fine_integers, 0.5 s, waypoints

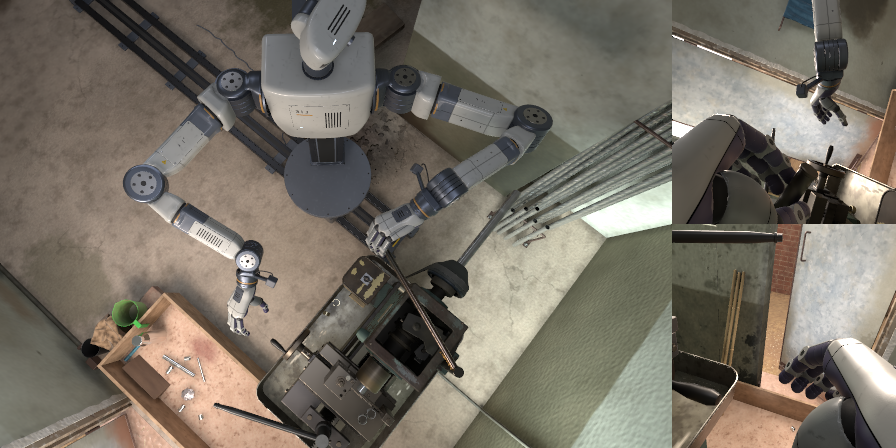R 688 -210 205, 51 25 -82, 72 -64 26, 69, tips 15 5 124, 21 89 125, 4 89 126, -12 90 122, -28 91 109. L 490 149 419, 54 -22 -82, -15 93 -34, 16, tips 19 -30 124, 21 -61 124, 4 -60 124, -13 -56 120, -28 -60 109. Camera 616 37 1408, -18 0 -98, 2 100 0
68770,-20955,20504,26818,13320,9403,6949,1482,462,12399,2127,8924,12542,413,8898,12551,-1218,8957,12166,-2764,9103,10860,48954,14851,41863,-3213,25539,-3977,1567,1867,-2963,12446,2064,-6083,12442,421,-5978,12409,-1254,-5553,12041,-2791,-6002,10906

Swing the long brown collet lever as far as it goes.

68783,-20847,20563,26779,13347,9333,6939,1489,472,12402,2120,8862,12566,408,8892,12556,-1214,8977,12166,-2750,9108,10880,47506,15456,46882,-3358,25485,-4141,7081,1493,-370,12445,2080,-8925,12518,426,-8945,12516,-1262,-8965,12166,-2748,-8874,10928
